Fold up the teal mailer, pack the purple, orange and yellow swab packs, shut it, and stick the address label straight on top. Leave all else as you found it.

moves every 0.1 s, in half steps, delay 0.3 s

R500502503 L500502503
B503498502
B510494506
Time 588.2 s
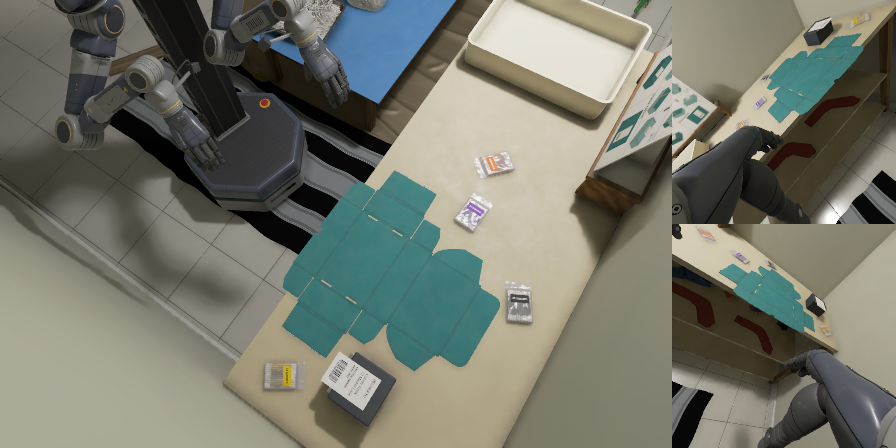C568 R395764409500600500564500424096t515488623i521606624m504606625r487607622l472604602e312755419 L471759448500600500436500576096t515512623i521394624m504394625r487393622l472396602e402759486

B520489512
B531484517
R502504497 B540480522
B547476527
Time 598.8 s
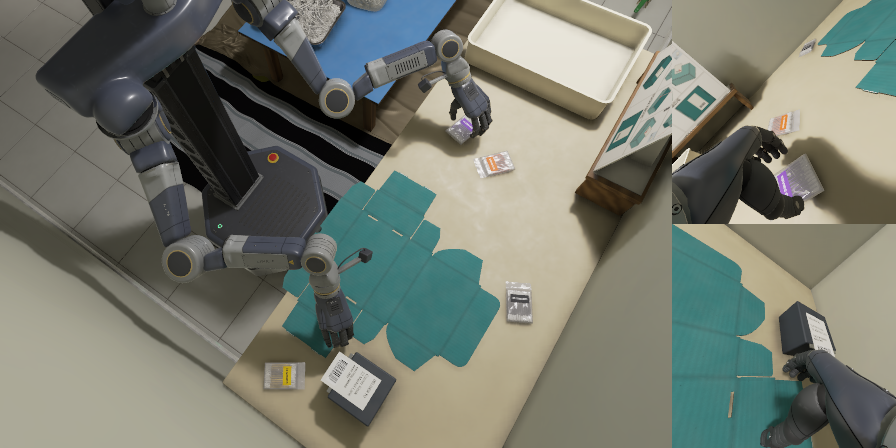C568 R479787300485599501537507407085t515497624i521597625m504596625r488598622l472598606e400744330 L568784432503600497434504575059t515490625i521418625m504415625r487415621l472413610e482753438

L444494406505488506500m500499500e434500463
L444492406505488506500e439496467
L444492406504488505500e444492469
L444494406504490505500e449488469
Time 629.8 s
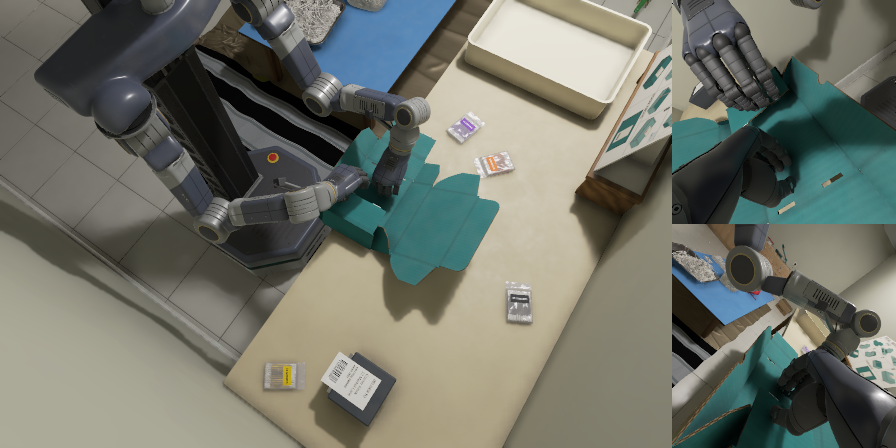C568 R487773380525597507550481585030t514525624i521569625m504570626r488570622l473572609e405773363 L512792395507599511553487584014t515467624i521438625m504439625r487438622l472436610e472770453

R455448441509498492500t501502499 Li502482503
R451468442507500497500t501499499i500504500m500504499r500504500l500504500e469494471 L495522507
R459482469506514501500t500490499i500512500m500512499r500512500l500513500e465504485 L495496507
R473490501505528506500t500481500i500520500m500518500r500518500l500520499e468514505 L496472508502498499500
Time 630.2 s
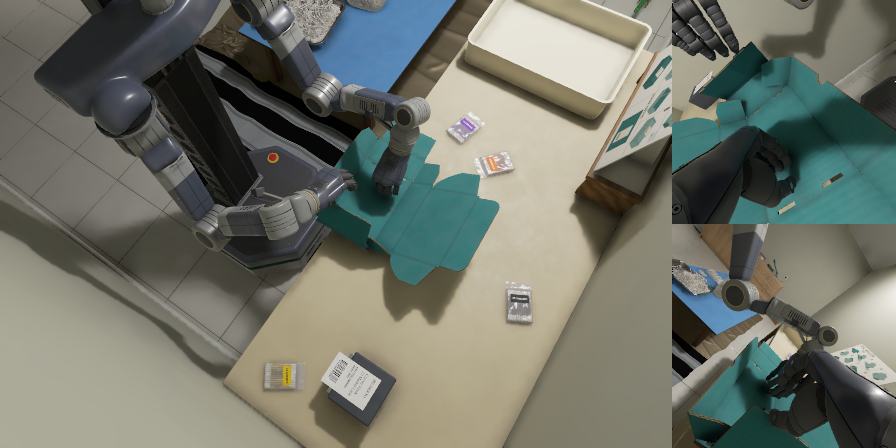C568 R480756369531594515547471584033t515522625i521569625m504570626r488570622l473572609e406769357 L512792395507599511553487584014t515467624i521438625m504439625r487438622l472436610e472770453

R485496525503534510500t500475500i500524500m500522501r500523500l499522496 L508464522502484499500i501490501
R492500532503536510500t500474499i500525499m500525500r500522500l499519493 L520470540501470502500i499512498
R501508533503536510500m500518499r500515499l500511495 L523478548503462503500i498516497
R507512531503536510500r500510499l500506497 L525482547503460503500i498514497
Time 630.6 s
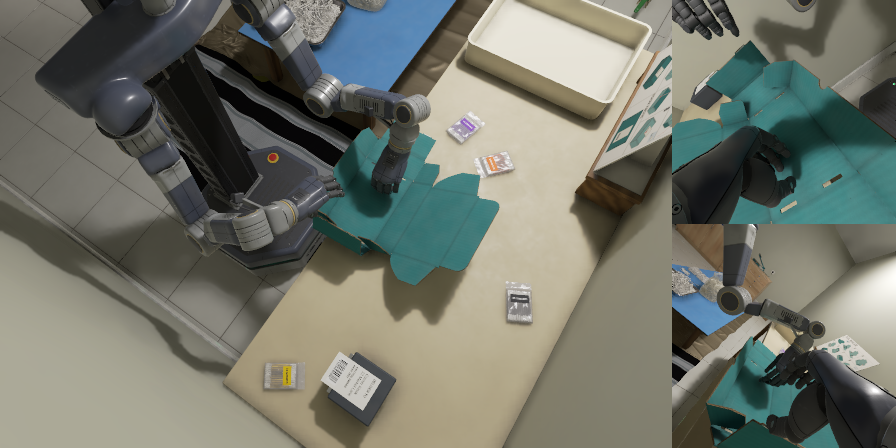C568 R472752364532594515558468575061t515509624i521585625m504584625r487585622l473589609e400770355 L512788396507599512551487585022t515467624i523421628m504439625r487438622l472436610e473769452

R511516530503538510500 L527482545503462503500
R512518531503538510500m500501500 L525482547504462505500i500503500
R512518531503536510500 L525482547504462505500
R513520528505536509500 L524482545501462504500
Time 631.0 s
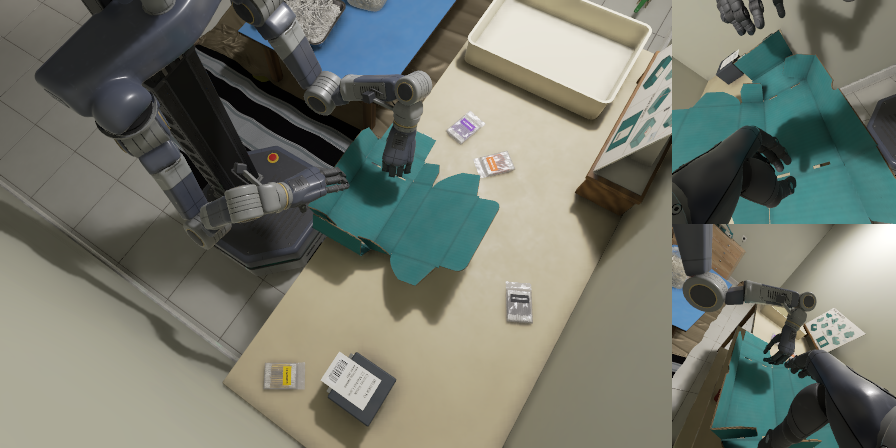C568 R472754370528596509578472555096t515488623i521606624m504605625r487605622l472604603e398774360 L517783406501599515526486596015t515468624i521437625m504439625r487438622l472436610e473770455

R511522527505536509500 L528486541503462503500
R509524524502538509500 L531492534503462503500t500505500i500495500m500495500r500495500l500495500
R508528519502538509500 L537498524503462503500t500513500i500487500m500487500r500489500l500490500
R505528516503536510500 L541504516503462503500r500489500l501490500
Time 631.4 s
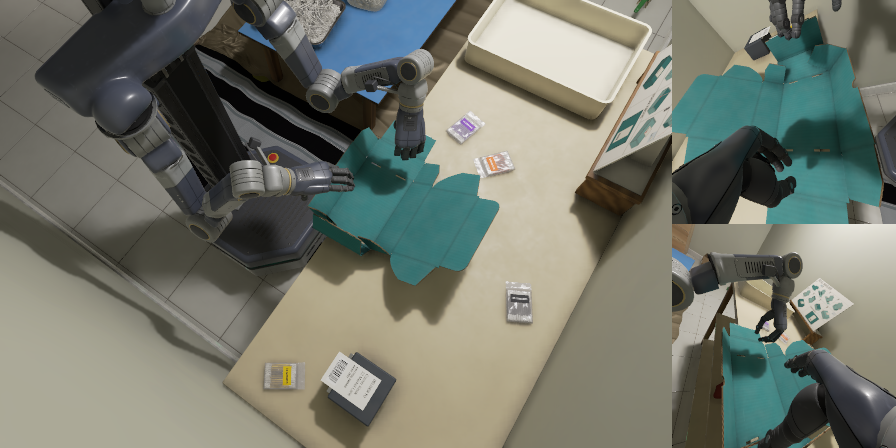C568 R475758376523597505593477530096t515487623i521606624m504606625r487606622l472604603e398776366 L522778415493599515498485599014t515468624i521439625m504439625r487438622l472436610e474770457

R503532513503536510500 L546512506503462503500r500492500l500492499
R500534510503538510500 L548520499503462503500
R499534508503538510500 L550522495503462503500
R499534508503534510500 L552520494503462503500l500499500
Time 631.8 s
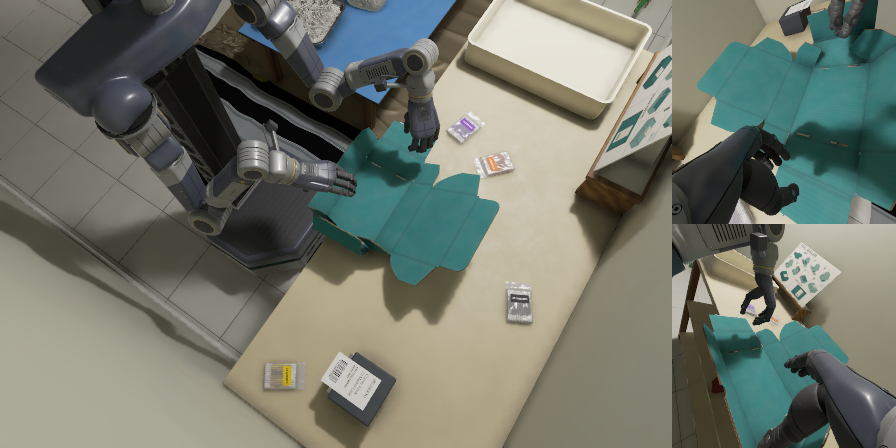C568 R476763379516599502599484502096t515487623i521606624m504606625r487606622l472604603e398778371 L531778419486598514470482594037t515479624i521427625m504427625r487428622l473426610e476769457

R499530508503528507500 L552520494503462503500
R499520506501522504500 L550520495501464502500
R499510506500512503500 L543520496501468502500
L536516497501472502500
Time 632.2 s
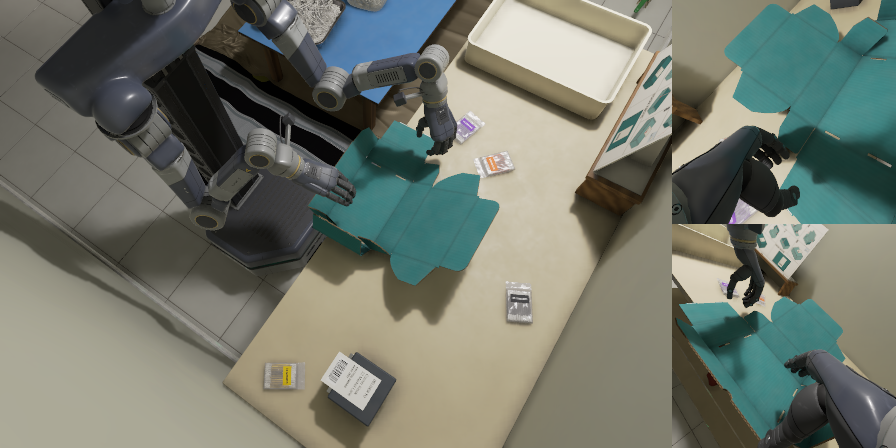C568 R475771380509600501597491475096t515487623i521606624m504606625r487606622l472604603e397780375 L542782418479597511445479581040t515481624i521426625m504426625r487425622l473423609e479767456

L520510499500484500500
R500502503
hold
L500500503500500500500
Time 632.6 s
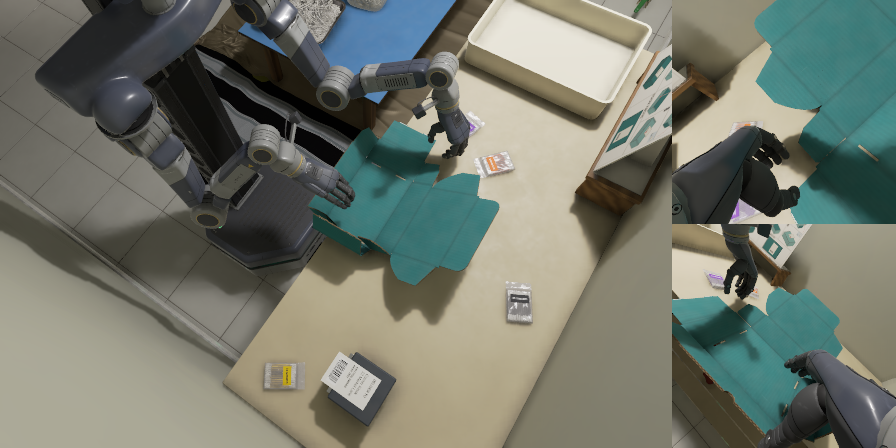C568 R475772380508600501594493468096t515487623i521606624m504606625r487606622l472604603e397780376 L550786416474596507429477566040t515481624i521426625m504426625r487425622l473423609e481764454

hold
hold
hold
hold
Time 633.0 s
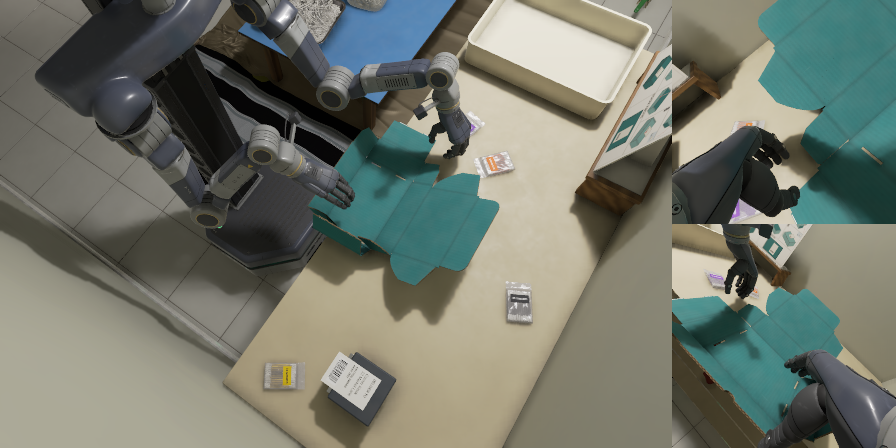C568 R475773380508600501594493468096t515487623i521606624m504606625r487606622l472604603e396780376 L550785416475597506428477566040t515481624i521426625m504426625r487425622l473423609e481764454

R499500506
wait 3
R492546506
R486590511 L500504500
R488598510 L497514493502500499500
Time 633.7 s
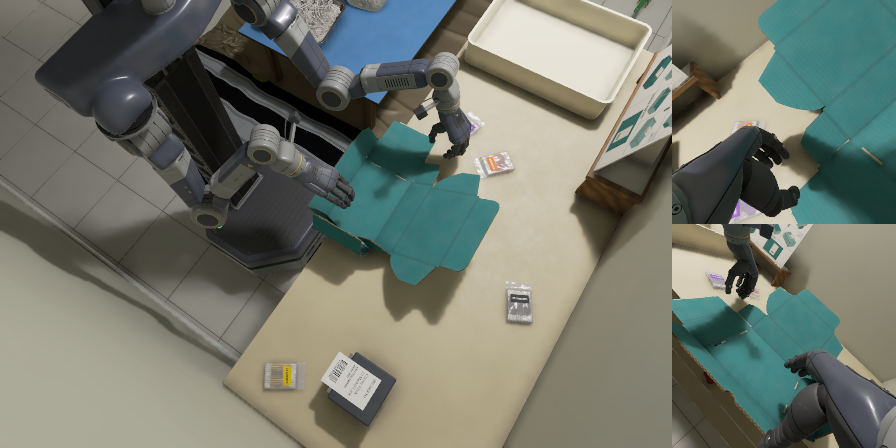C568 R475772381508600501595493468096t515487623i521606624m504606625r487606622l472604603e396780376 L550785416475597506428477566040t515481624i521426625m504426625r487425622l473423609e482764454

R497580505 L492524484
R500560503 L482524465503500500500
R501542502 L472512456502500499500
R500522503 L460488473495498494500
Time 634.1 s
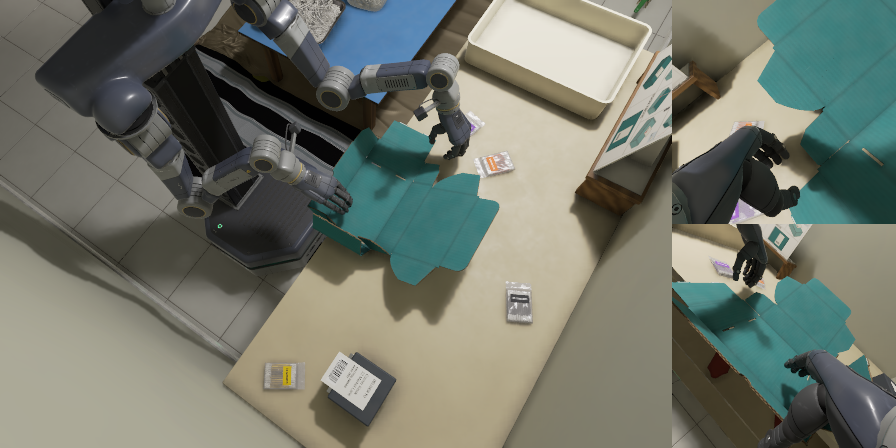C568 R473787382508600501595493468096t515487623i521606624m504606625r487606622l472604603e383783386 L550786415475597507428477566040t515481624i521426625m504426625r487425622l473423609e481764454

R498518504 L453466499488494489500
Rm500501502 L446458510486492483500
L437460505488492482500
R500516503m500501502 L433468487490492482500
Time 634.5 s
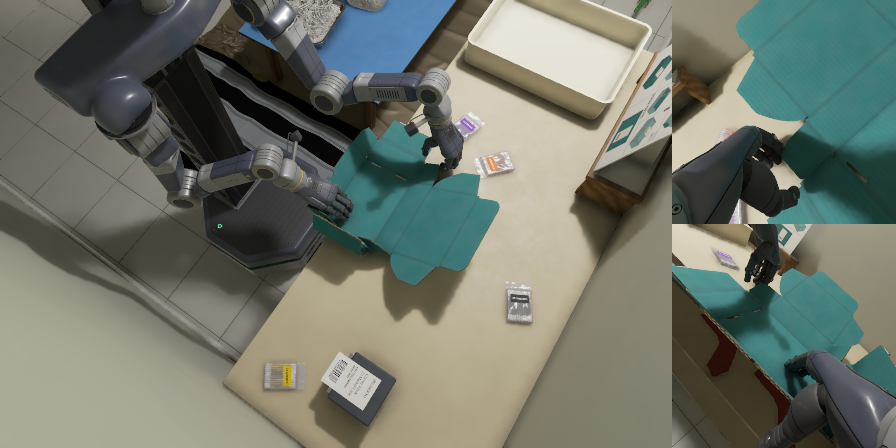C568 R473794382510599500594491468096t515487623i521606624m504606624r487606622l472604603e376784391 L544788408477597507427479565040t515481624i521426625m504426625r487425622l473423609e476767452

L436480469495490481500
L444496453496490480500
L452510444498492481500
L463526442498492481500
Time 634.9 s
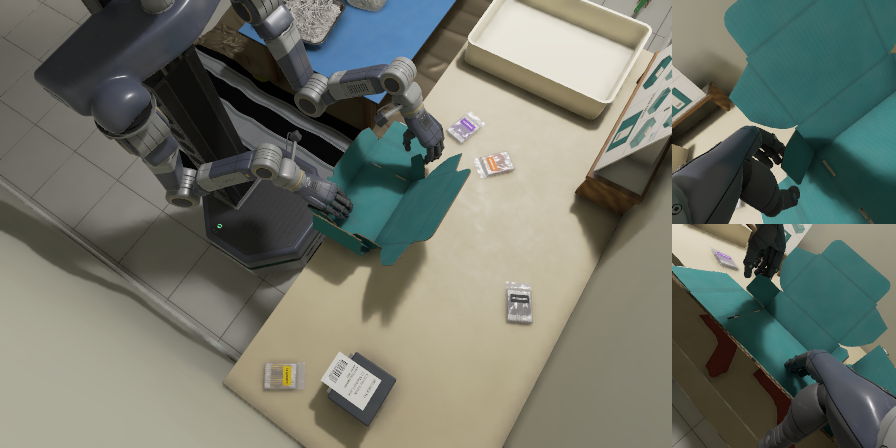C568 R473794382511599500594489468096t515487623i521606624m504606625r487606622l472604603e376784392 L532779408491600497421495562040t515481624i521425625m504426625r487425622l473423609e464775456

Rm500501502 L473542442498490481500
L486556447498490478500i501500500
L495558455498490478500
L500538474499494486500
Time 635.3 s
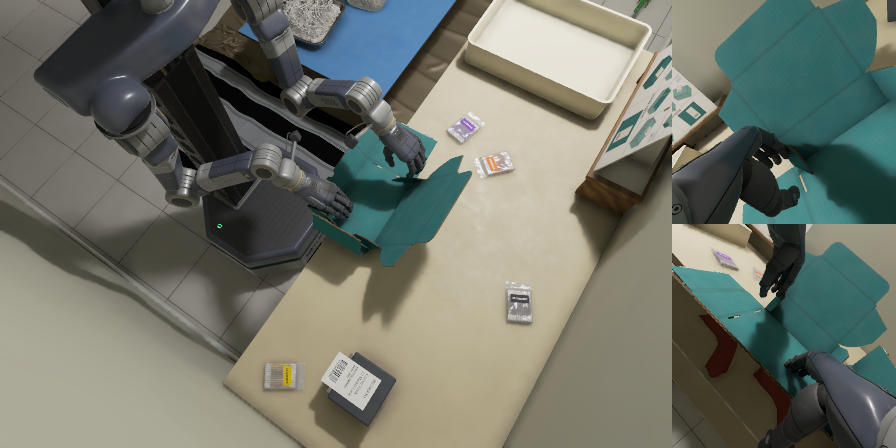C568 R473794382511599500594489468096t515487623i521606624m504606625r487606622l472604603e376784392 L522780396506600494417509556040t515481624i521426625m504426625r487425622l473423609e454779459

L503510497
Rm500496501 L506474533
Rm500495501 L513444567i500499500
Rm500494501 L528442585i500499500
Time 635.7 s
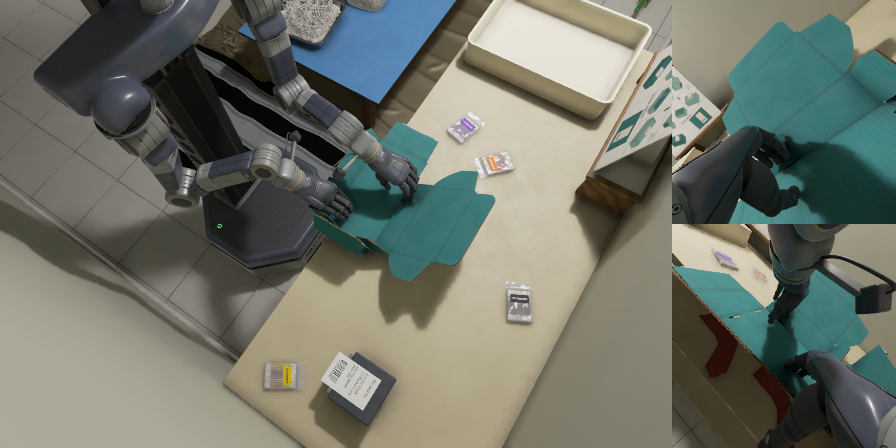C568 R473795382511599499594489468096t515487623i521606624m504611625r487606622l472604603e376784392 L520790386521598494416521550039t515481624i521427625m504426625r487425622l473423609e449781463

Rm500493502 L542458590
Rm501491502 L537478581497510503500
Rm501491502 L522492565493520501500i499500500
Rm501490502 L502500550490528498500
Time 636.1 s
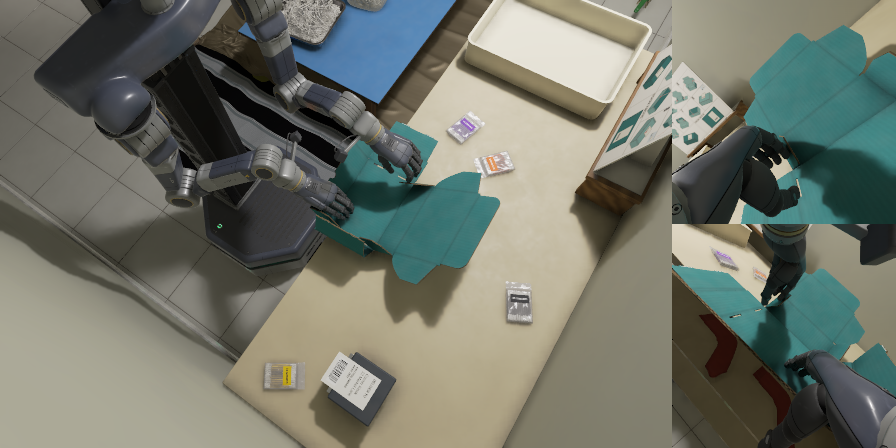C568 R473795382511599500594489468096t515487623i521606624m503611625r487606622l472604603e376784392 L523781398521598494416522550040t515481624i522426625m504426625r487425622l473423609e449781465

Rm501489502 L490500542487532497500
Rm501489502 L486502537485534497500
Rm501488502 L485502535485536497500
Rm501487502 L483504537487536497500
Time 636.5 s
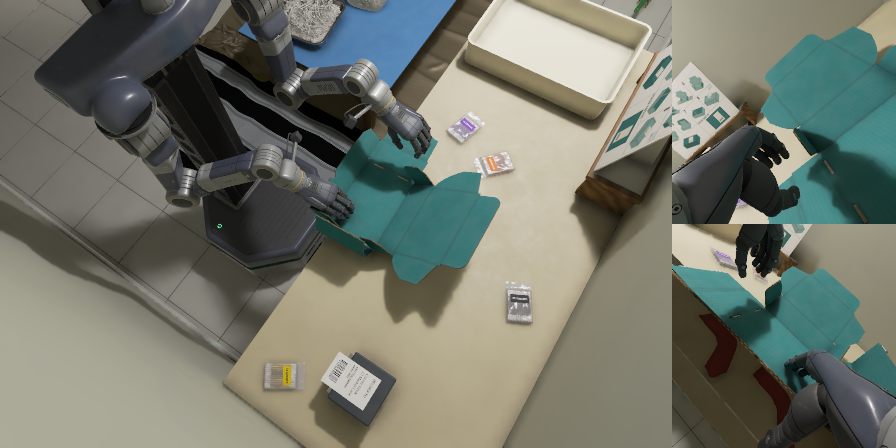C568 R474795381511599500594489468096t515487623i521606624m504610624r487606622l472604603e376784392 L528777411520597487423524559040t515481624i521426625m504426625r487425622l473423609e448782470

Rm501487503 L482504535487536497500
Rm500486503 L482504532485536497500
L481504531485536497500
Rm500485503 L481504531486538499500
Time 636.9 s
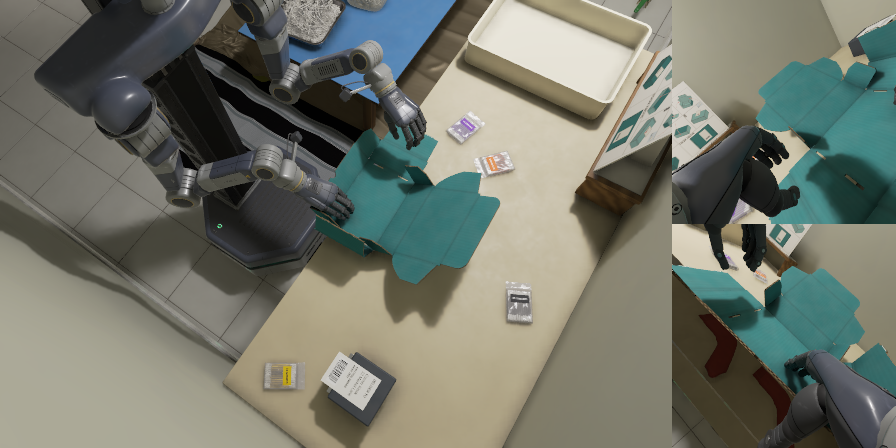C568 R474795381511599500594489468096t515487623i521606624m504610624r487606622l472604603e376784392 L524777419517594472442533574040t515481624i521426625m504426625r487425622l473423609e444783474

Rm501484503 L480502529486538499500
L478504530486536499500
Rm501483502 L477504529486536499500
L477504526486536499500
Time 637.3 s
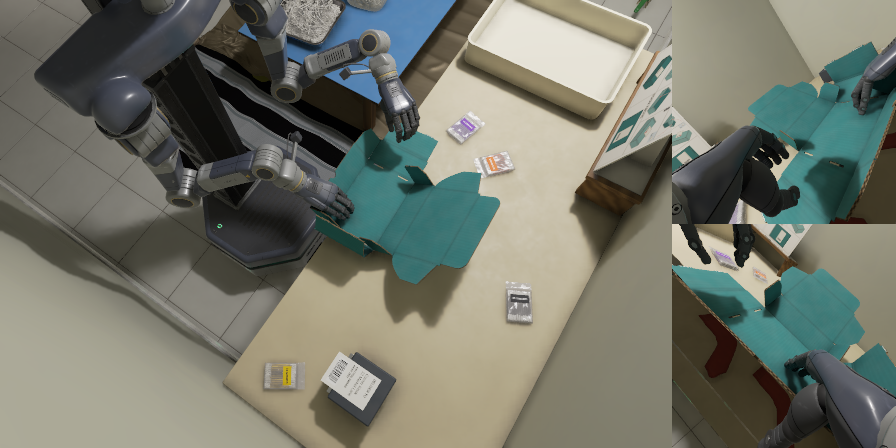C568 R474795381511599500594489468096t515487623i521606624m504610625r487606622l472604603e376784392 L519777424510590458464542583040t515481624i521426625m504426625r487425622l473423609e445783475

Rm500482502 L476506525487536497500
L475506526487536497500
L476504525487536497500
Rm500482503 L479504522489532499500
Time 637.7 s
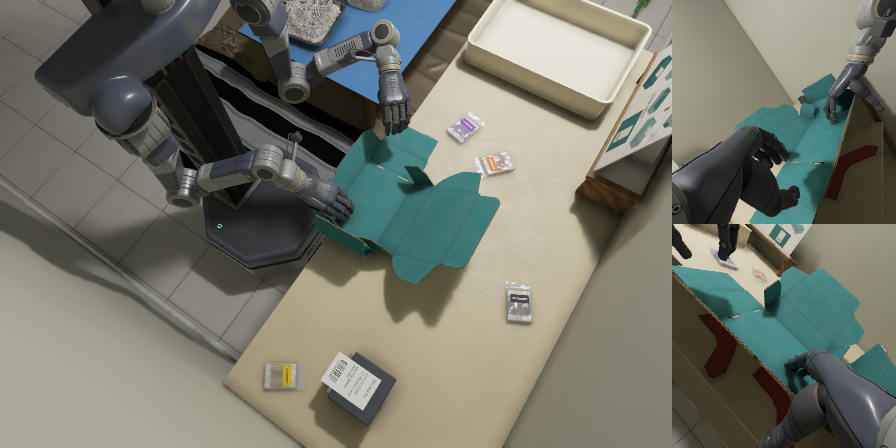C568 R474795381511599499594489468096t515487623i521606624m504609625r487606622l472604603e376784392 L514777430499585447488552584040t515481624i521426625m504426625r487425622l473423609e449783474

L483504517489528499500e510500525
L484504515490524498500e503502552
L483506517490524498500e502500560
L483504517490526498500e507496559
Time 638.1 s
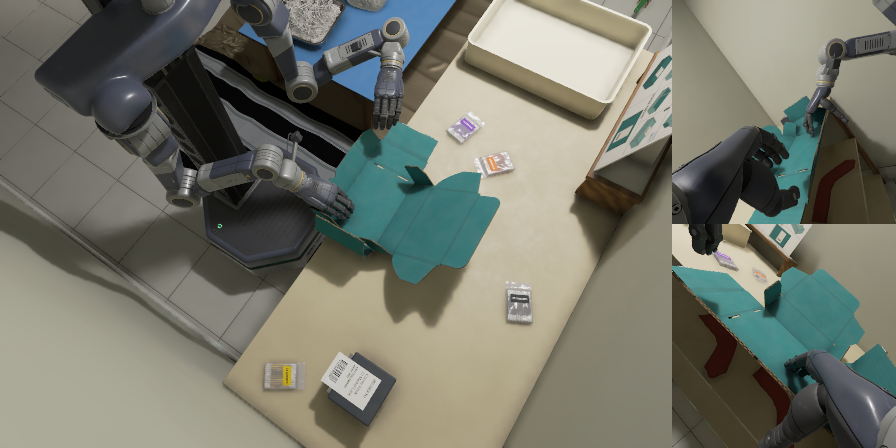C568 R474795381511599499594489468096t515487623i521606624m504607625r487606622l472604603e376784392 L508778434486580441511560579040t515481624i521426625m504426625r487425622l473423609e455782474

L480512511492522499500e501496548
L477530490496514501500e484502518
L476536468
Rm501482502 L474520452
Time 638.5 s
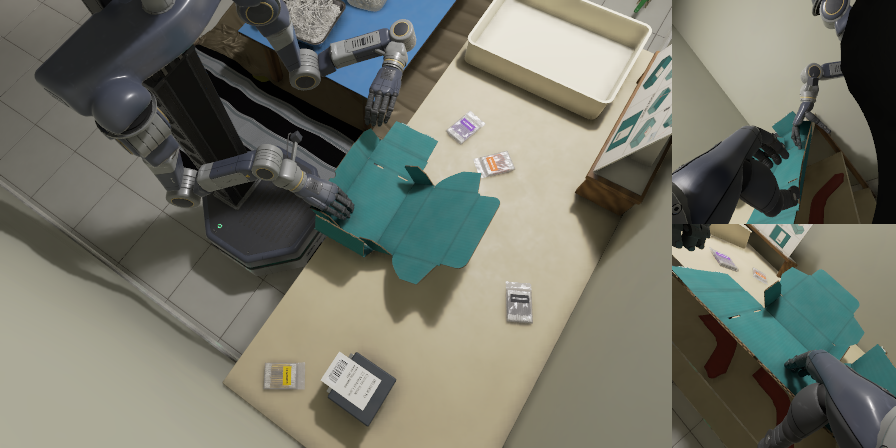C568 R474794381512599499594489469096t515488623i521606624m504607625r487606622l472604603e376784392 L504778437476576439527565571040t515481624i521426625m504426625r487425622l473423609e457781486

L484498449
L516474453
L539464453
L536466443
